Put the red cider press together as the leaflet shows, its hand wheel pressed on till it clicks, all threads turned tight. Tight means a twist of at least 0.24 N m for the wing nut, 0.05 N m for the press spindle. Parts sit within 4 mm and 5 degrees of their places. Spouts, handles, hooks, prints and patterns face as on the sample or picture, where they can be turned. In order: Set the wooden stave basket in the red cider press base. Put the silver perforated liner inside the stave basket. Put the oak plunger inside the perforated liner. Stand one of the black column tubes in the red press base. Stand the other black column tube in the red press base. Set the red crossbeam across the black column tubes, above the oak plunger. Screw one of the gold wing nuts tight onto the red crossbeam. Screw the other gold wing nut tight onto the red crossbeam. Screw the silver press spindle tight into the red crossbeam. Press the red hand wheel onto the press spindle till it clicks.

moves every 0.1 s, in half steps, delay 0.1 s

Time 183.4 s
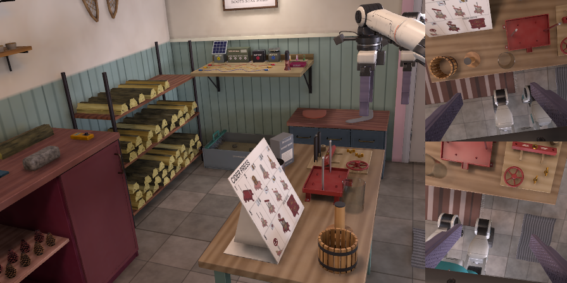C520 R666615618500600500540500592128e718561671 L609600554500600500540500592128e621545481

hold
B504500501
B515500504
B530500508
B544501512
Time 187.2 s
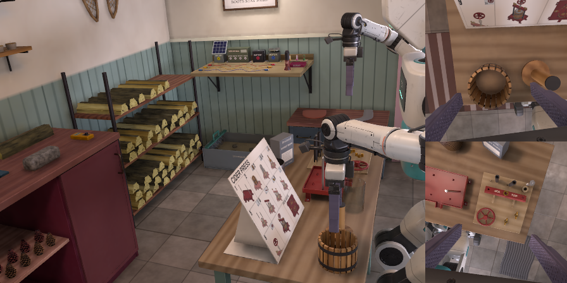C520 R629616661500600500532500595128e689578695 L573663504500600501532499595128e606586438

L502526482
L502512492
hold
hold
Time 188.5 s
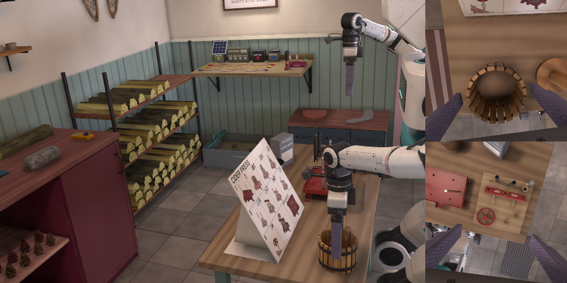C520 R629615661500600500532500595128e689578695 L574681501500600500532500595128e606591437

L500512500e496504501
Le498502500
hold
L500500500500500500468
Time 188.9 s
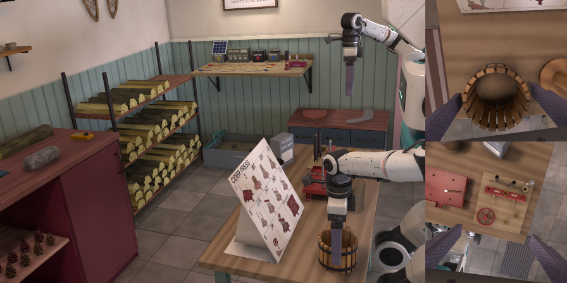C520 R629616661500600500532500595128e689578695 L574684501500600500532500595128e605592438

hold
hold
hold
hold
hold
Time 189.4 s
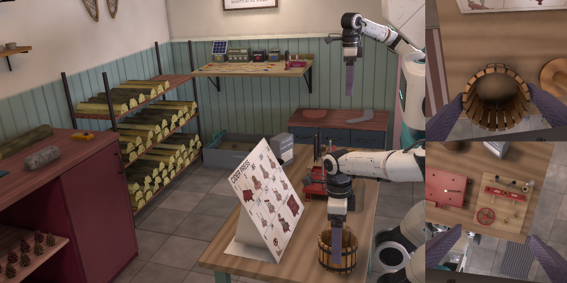C520 R629616661500600500532500595128e689578695 L574684501500600500532500595115e605592438

hold
hold
L500490500
L500474502
L501452506500498500500
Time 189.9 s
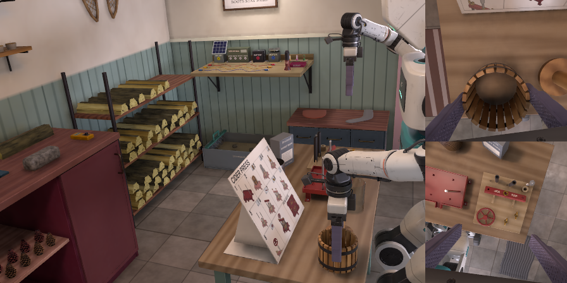C520 R629616661500600500532500595128e689578695 L574683501500600500532500595107e606592437

L502430513500496500500
L503414527500496500500
L506406540500494500500
L508406551500494500500
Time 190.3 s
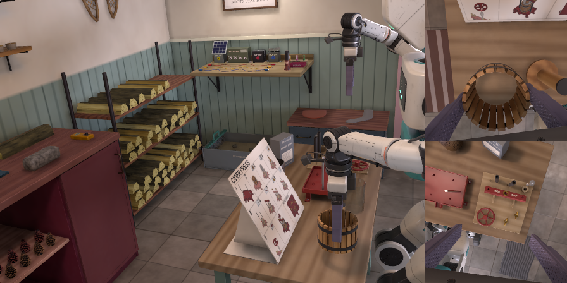C520 R629615660500600500532500595128e689578695 L574670504500600500530500595107e606590437

L511410557500494500500
L512426572500492500500
L516444585500492500500e434448566
L517460597500494500500e431444578
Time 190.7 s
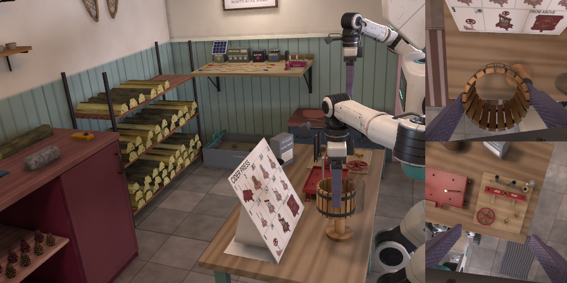C520 R629615660500600500532500595128e689578695 L577649519500600499524501597107e597583444

L518470602502494500500e435452587
L518474604502494498500e442456594
L518474604502494498500e452458598
L518474604502494500500e461462604
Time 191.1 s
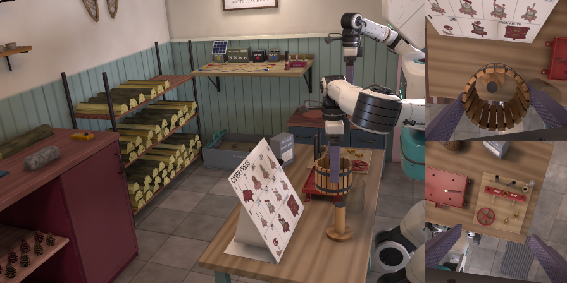C520 R629615660500600500532500595128e689578695 L581643541500600499519501598107e582571464

L518474604502494500500e469468604
L518474604502494500500e477470604
L518476604502494500500e485474605
L518480604502494500500e493478605
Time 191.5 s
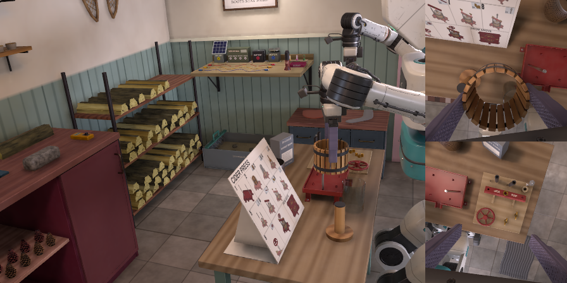C520 R629615661500600500532500595128e689578695 L585637563500600499515501599107e575563487

L520486604502494500500e499484604
L519490606502492500500e506492603
L519496606502492500500e512498604
L517504606502494500500e516504601
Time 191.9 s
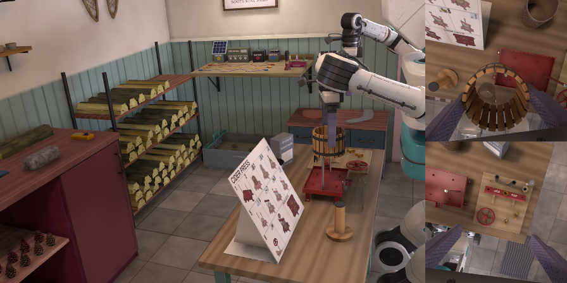C520 R629616661500600500532500595128e689578695 L589635586501600499509501600107e574560511

L517516599502494500500e519510596
L512548574502492500500
L505580548502492502500
L501600525502494500500
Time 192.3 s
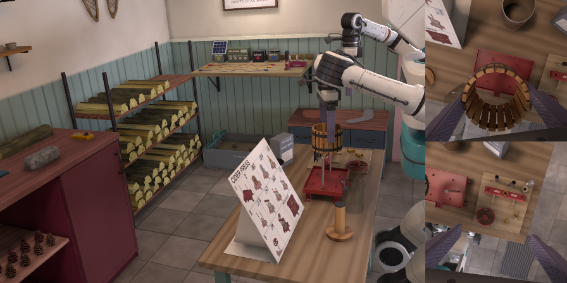C520 R629616661500600500532500595128e689578695 L593642605501600499504501600107e578563531

L500604512502494500500
L501594506500494500500
L501578504500496500500
L500554502
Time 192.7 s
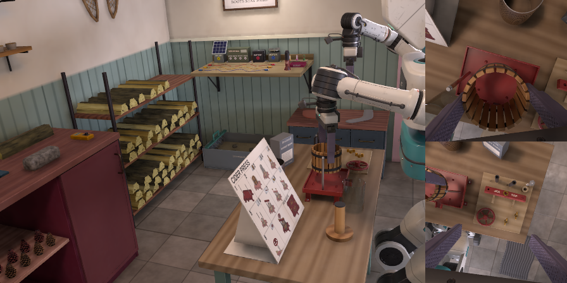C520 R629616661500600500532500595128e689578695 L593661608500600499499501600107e577574538

L498532500502498500500
L498512500
L500502500
hold
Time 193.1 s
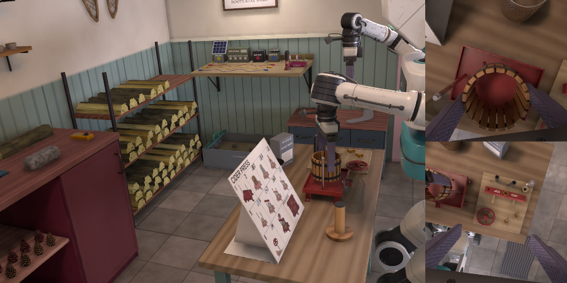C520 R629616661500600500532500595128e689578695 L593670609500600500498500600107e577578539

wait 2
L502506498
L502514498
L502518498
L502518500e503504507
L500518500e504502509
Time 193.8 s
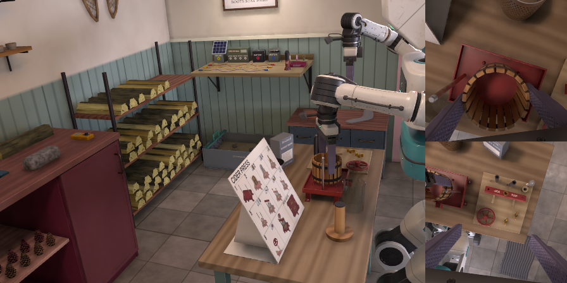C520 R629616661500600500532500595128e689578695 L594672608501600500498500600107e576580539

L500514502500500502500e503504507
L500508500
hold
hold
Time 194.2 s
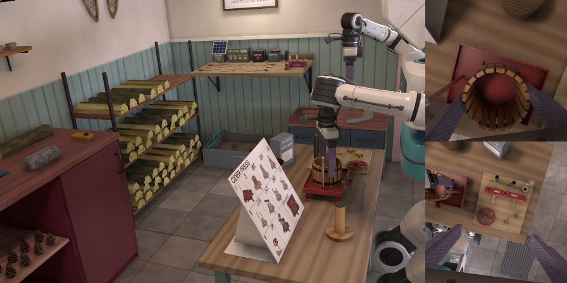C520 R629615661500600500532500595128e689578695 L594675608500600500498500600107e577580540

hold
L500502500500500500513
hold
hold
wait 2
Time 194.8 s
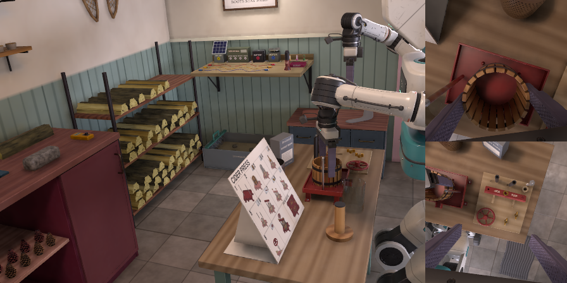C520 R629616661500600500532500595128e689578695 L594675608500600500498500600107e577581540

hold
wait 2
L500490500
R498500500500500500488 L500478498
R491504496500502500500 L499458496
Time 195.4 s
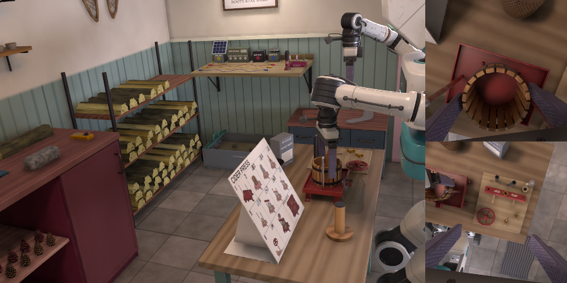C520 R629616661500600500532500595128e689578695 L594675608500600500498500600120e577580540

R481510492500504500484 L498440491
R464522487500506500500 L495428476
R445532479500510500500e456478495 L491424455
R428540471500512500500 L487436432
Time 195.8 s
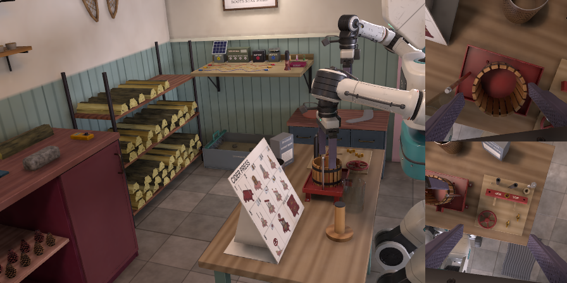C520 R626617659500600500534500594122e686577695 L593665607500600500498500600120e576574536

R417544469500514502500 L484450415
R413548466500516502500 L482462407498500500500e490466410
R411548464500516502500 L482470407
R411548466500516502500 L483480403
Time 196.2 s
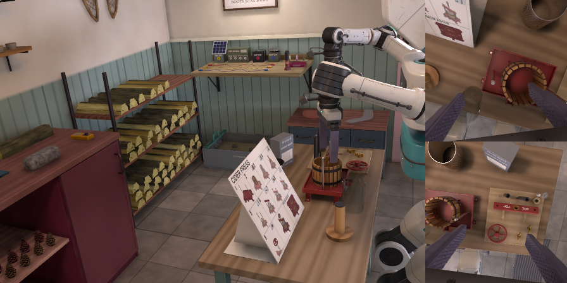C520 R610626653501600500543500591112e670572693 L590652591500600501498499600120e573565518

R409550465500516502500 L481492400
R411548464500514502500 L481506400
R411548466500514502500e418502461 L481520402e509512404
R411548466500516502500 L483530405e514514409
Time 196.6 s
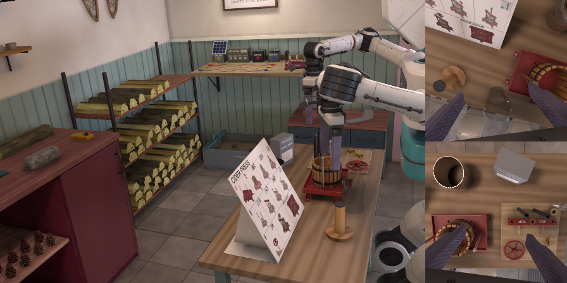C520 R589638645501600500554500584112e651572686 L586649568500600500498500600120e573565495

R411548466500516502500 L483536411
R411550466500516502500 L487536424
R411550466500516502500 L488534438
R411550466500516502500 L492526460
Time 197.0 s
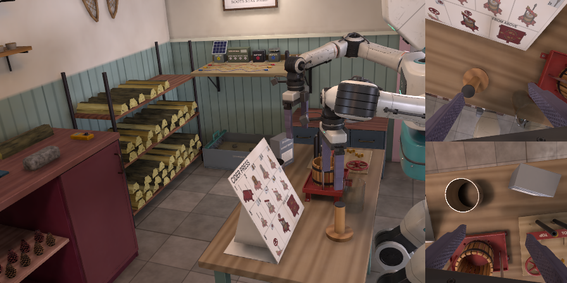C520 R572647638501600500562499578112e634575676 L583655550500600500498500600120e576569476

R413550466500516502500 L497518477
R424548470502514502500 L498508489
R441542478502512502500
R460530486500508502500
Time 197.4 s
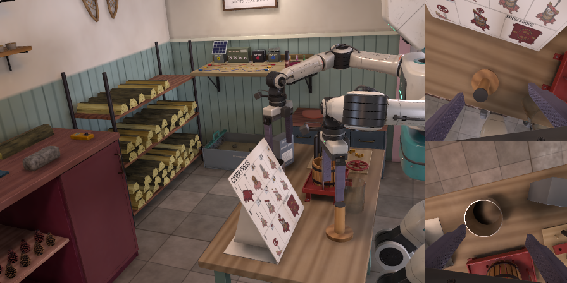C520 R554658631501600500571499570112e619582661 L581660542500600500498500600120e578572470

R475520491500504502500
R489510496
R496504497500502502500
R500500500
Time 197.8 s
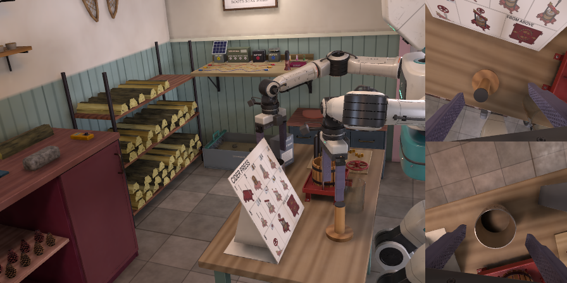C520 R546664628501600500575499567112e615586655 L581660542500600500498500600120e578572470

hold
hold
hold
R500510500
R498520500
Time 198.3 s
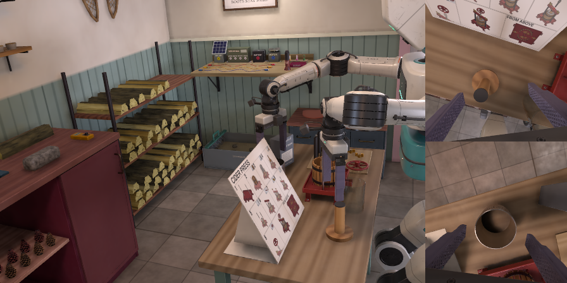C520 R546664628500600500575500566112e615586655 L581660542500600500498500600120e578572470

R498536500
R498542500
R500538502
R500526502
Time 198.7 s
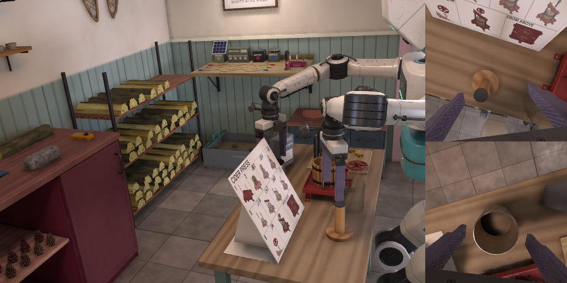C520 R546671628500600500575500566112e615590654 L581660542500600500498500600120e578572470

R500514500
hold
hold
R500500500500500500472
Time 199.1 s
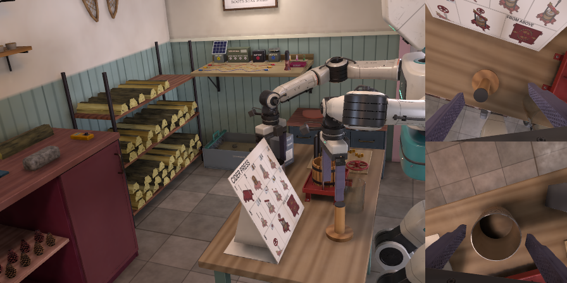C520 R546675628500600500575500566112e614592654 L581660542500600500498500600120e578572470

hold
hold
hold
hold
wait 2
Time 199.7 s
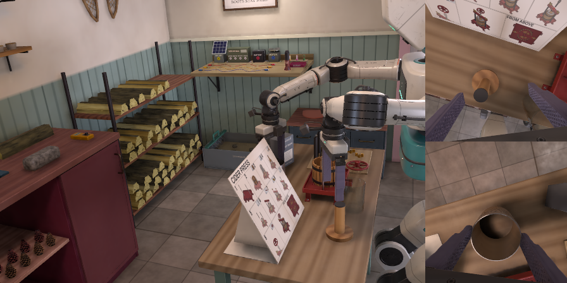C520 R546675628500600500575500566090e614592654 L581660542500600500498500600120e578572470

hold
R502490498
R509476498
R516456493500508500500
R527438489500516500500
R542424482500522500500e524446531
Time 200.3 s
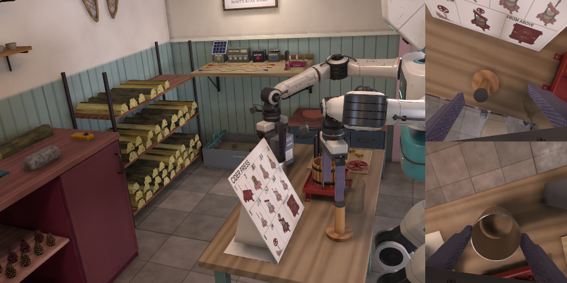C520 R547670627500600500577500564091e616589656 L581660542500600500498500600120e578572470

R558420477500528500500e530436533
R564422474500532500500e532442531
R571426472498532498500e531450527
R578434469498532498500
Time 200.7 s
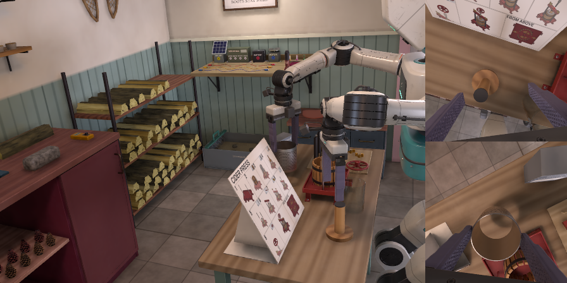C520 R559654623499600501588501548091e622576663 L581660542500600500498500600120e578572470

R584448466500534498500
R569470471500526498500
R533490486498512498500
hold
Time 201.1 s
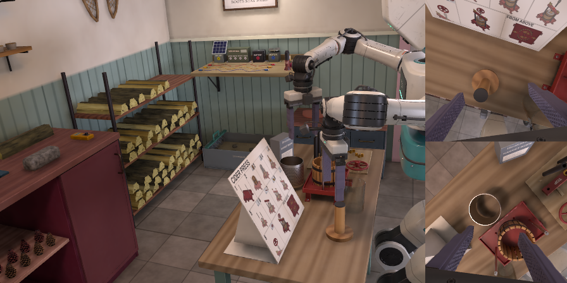C520 R575642616499600501596501527084e629568668 L581660542500600500498500600120e578572470

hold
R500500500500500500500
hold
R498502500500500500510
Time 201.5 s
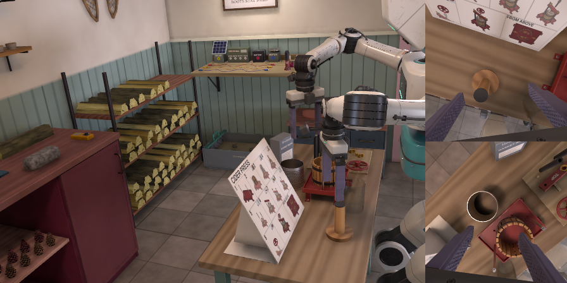C520 R576642616500600500597500525084e629568669 L581660542500600500498500600120e578572470

R495508503
R489520506500500500529
R478534510
R469548512
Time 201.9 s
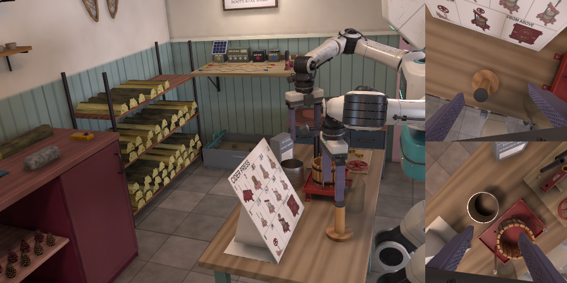C520 R575644616500600500597500525092e629569668 L581660542500600500498500600120e578572470

R460560514
R458566516
R466560516500500500500
R476548509
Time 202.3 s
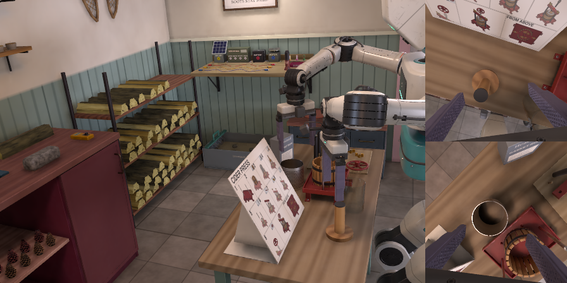C520 R567656619500600500597500525113e624576666 L581660542500600500498500600120e578572470

R485532505
R491518502
R496508501
hold
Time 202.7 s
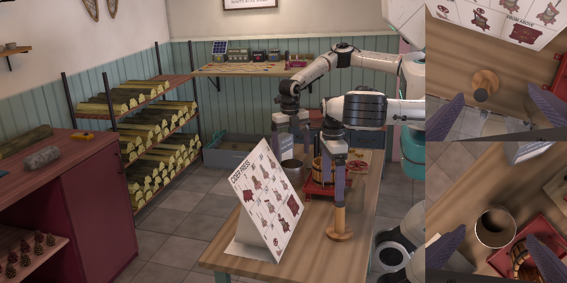C520 R563664621500600500597500525113e622581665 L581660542500600500498500600120e578572470

hold
R502508500
R500520500
R500534500
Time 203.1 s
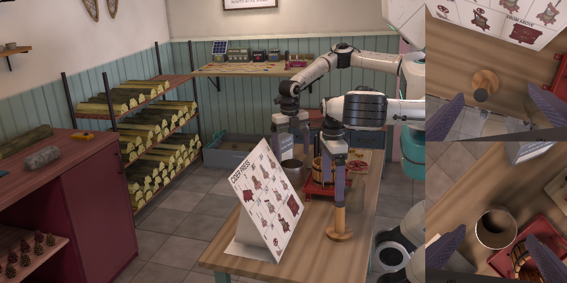C520 R563664621500600500597500525113e622581665 L581660542500600500498500600120e578572470

R500544500
R502538500
R500526500
R500512500
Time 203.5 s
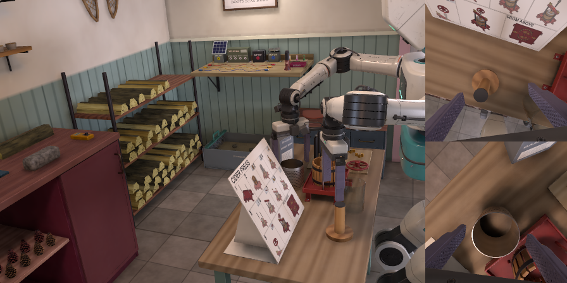C520 R563672621500600500597500525113e621585664 L581660542500600500498500600120e578572470

hold
hold
R500500500500500500471
hold
hold
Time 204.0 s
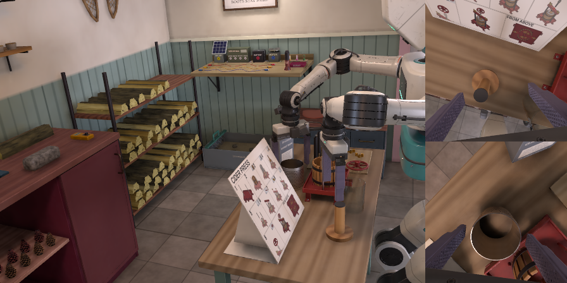C520 R563675621500600500597500525113e621586664 L581660542500600500498500600120e578572470

hold
hold
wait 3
R500488500500500500504
R500472500e500478498
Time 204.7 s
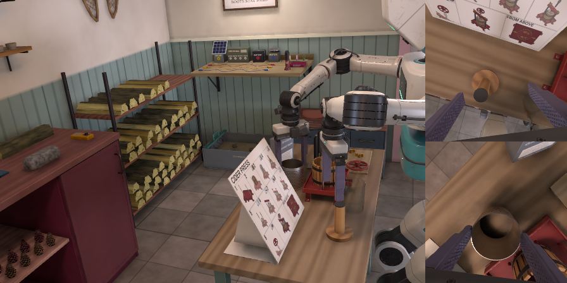C520 R563675621500600500597500525091e621586664 L581660542500600500498500600120e578572470

R500446500
R502424498500502500500
R507404497500514500500
R516394493500524500500
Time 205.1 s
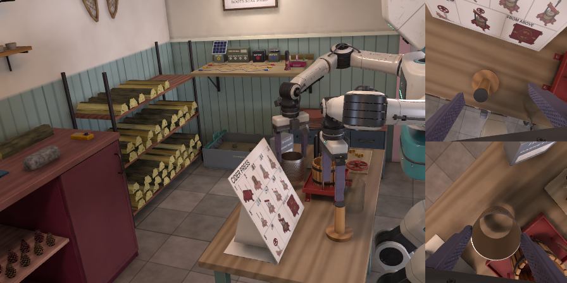C520 R563664621500600500597500525091e622580665 L581660542500600500498500600120e578572470

R534398484500532500500
R556414475500536498500
R578444467500536498500e532454515
R591474461500534500500e533462517
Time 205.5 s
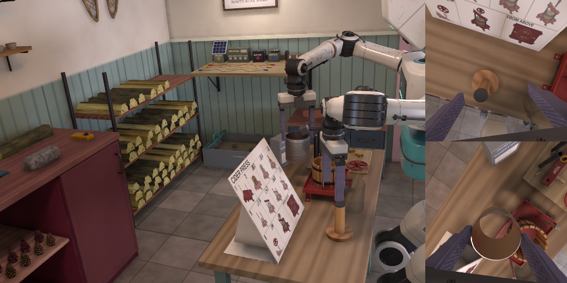C520 R571643618500600500600500502091e627569667 L581660542500600500498500600120e578572470

R589496463500530500500e528474514
R578506467498526498500e518484510
R554510476498520498500
R531508486500512498500
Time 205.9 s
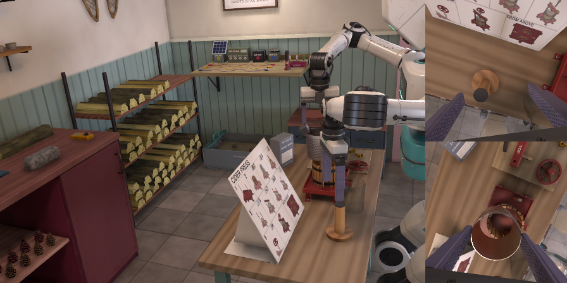C520 R589641610500600500598501479091e633562670 L581660542500600500498500600120e578572470

R514504493500506498500
hold
hold
hold
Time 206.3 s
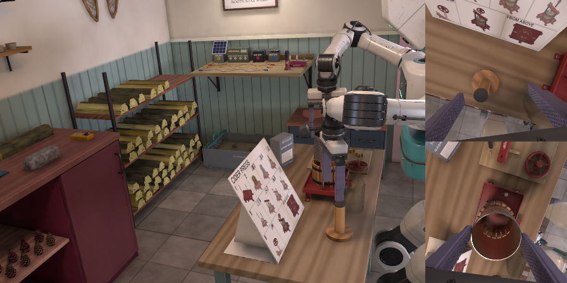C520 R593642608501600501596500473091e634562670 L581660542500600500498500600120e578572470

R500508500
R500516500498500502500
R500518500
R500516500
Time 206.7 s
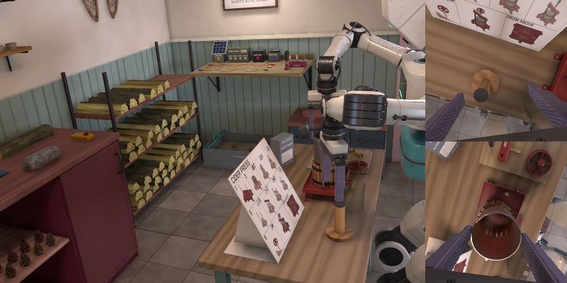C520 R593644608500600500596500474091e633563670 L581660542500600500498500600120e578572470

R500516500
R500514500
hold
hold
